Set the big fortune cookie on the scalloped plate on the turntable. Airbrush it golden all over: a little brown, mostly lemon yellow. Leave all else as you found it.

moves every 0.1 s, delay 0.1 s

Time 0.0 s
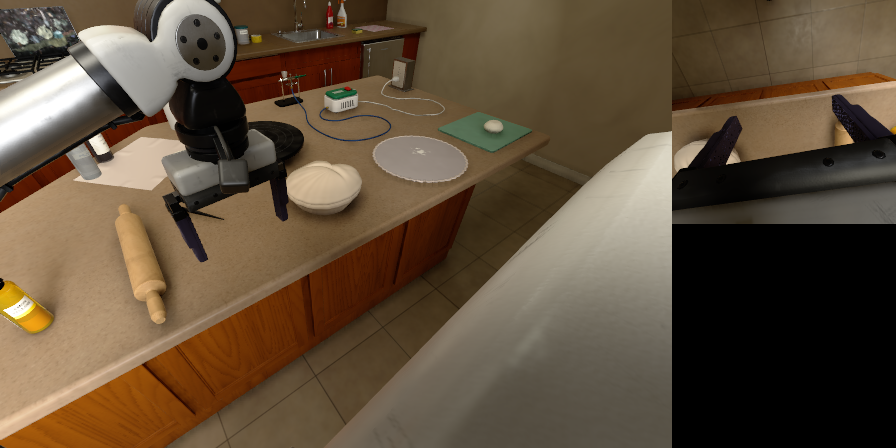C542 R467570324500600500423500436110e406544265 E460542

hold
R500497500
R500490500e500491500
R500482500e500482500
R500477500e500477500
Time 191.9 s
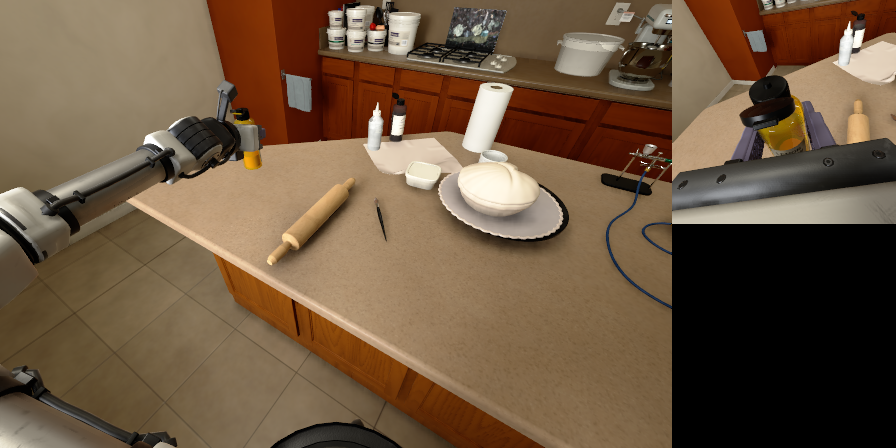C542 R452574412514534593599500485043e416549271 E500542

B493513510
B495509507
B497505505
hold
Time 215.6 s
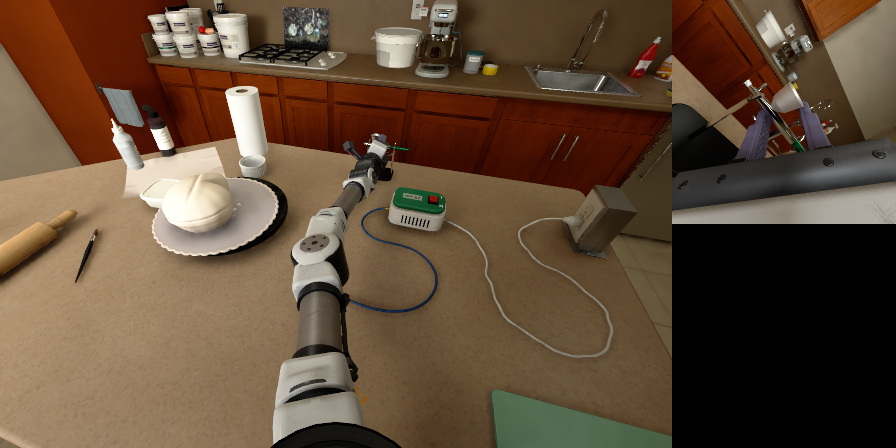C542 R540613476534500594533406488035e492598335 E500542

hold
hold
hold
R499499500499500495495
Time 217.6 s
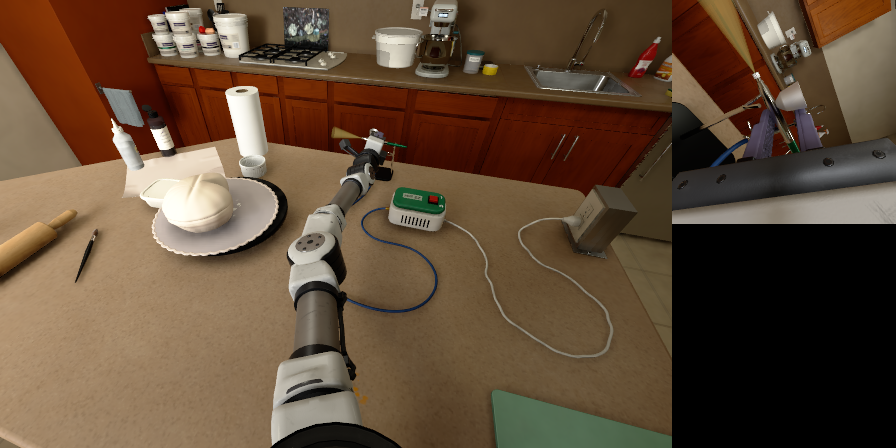C542 R538609476534500594524403491025e490598335 E500542

R487485503
R484485505e503509499
R485484504501501500500e505508500
R494483501502501499505e496495500
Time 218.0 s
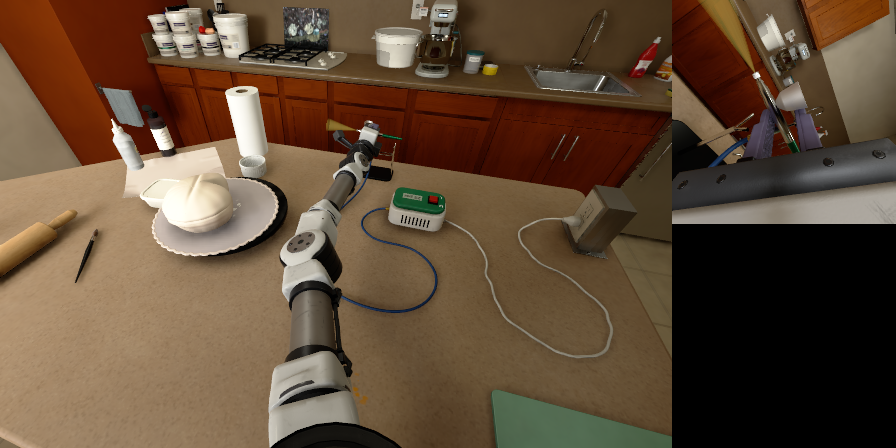C542 R533603478534500594523403492025e488598335 E500542

R501487496e482482501
R497501493500499500500e473475499
R492507491499500500500
R492507492
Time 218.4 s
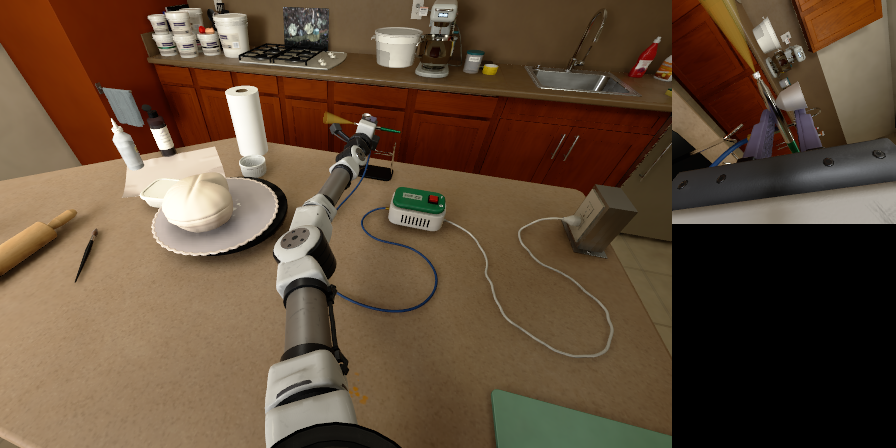C542 R531599476534498594522403490025e480591335 E500542

R497503493499500501500
R497501494
R498499493
R497500492
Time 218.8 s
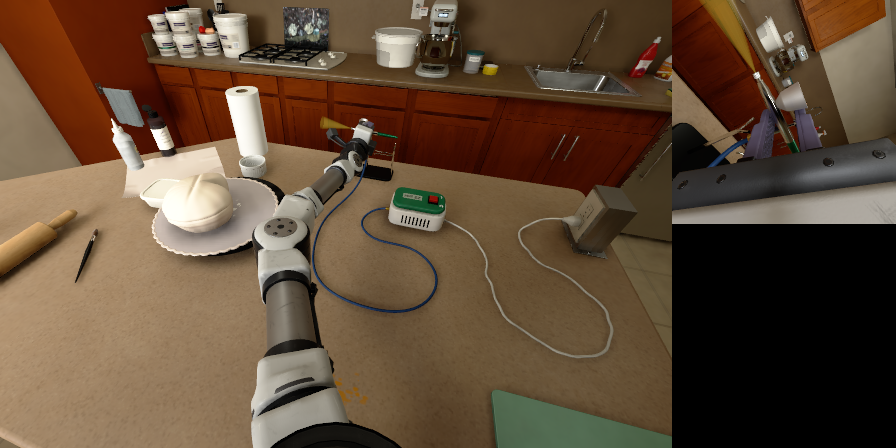C542 R528601473534500594523403491025e474587334 E500542

R494499479
R487499463
R480501457499499500500
R477503463499497500500e461477480
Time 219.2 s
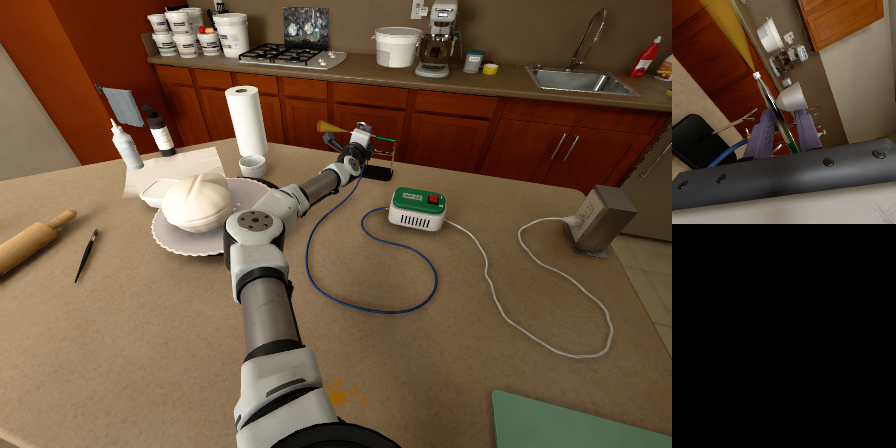C542 R525600465534499594523403491025e463581330 E500542

R471506480498492499500e477480486
R464508496497487497500e492486495
R459508507497483497500e502491501
R456509510497482497500e505495503
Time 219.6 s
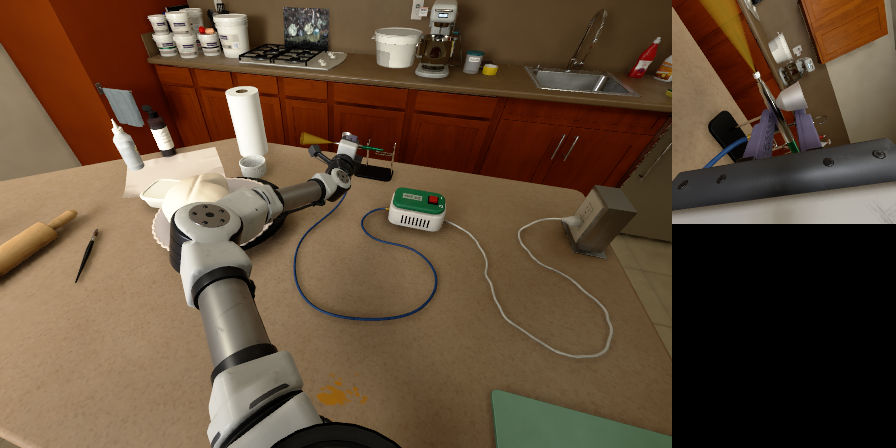C542 R510603456520502598521402498025e452572325 E500542

R456509511497482497500e506497503
R456509511498482496500e507502504
R457509510498482496500e508503504
R457510510497482497500e510504505
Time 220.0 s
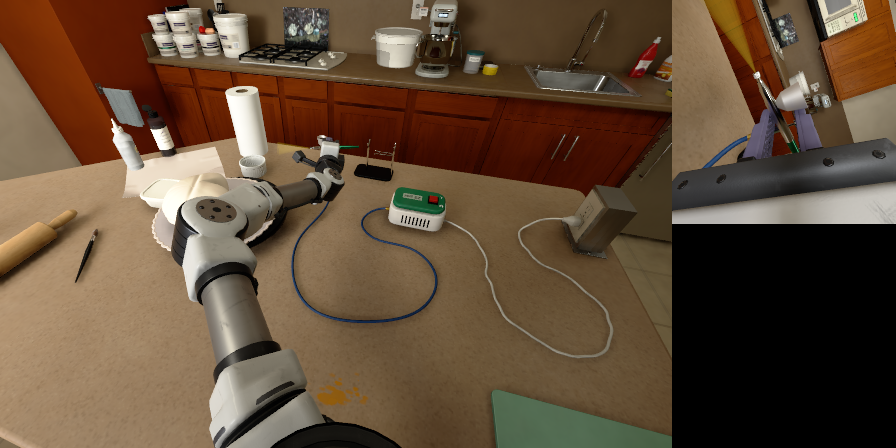C542 R492607461494505600515401506025e455573327 E500542

R456509510497482497500e512507507
R457509509497482496500e514509508
R457510508497482496500e516512509
R457510509497482497500e519513510
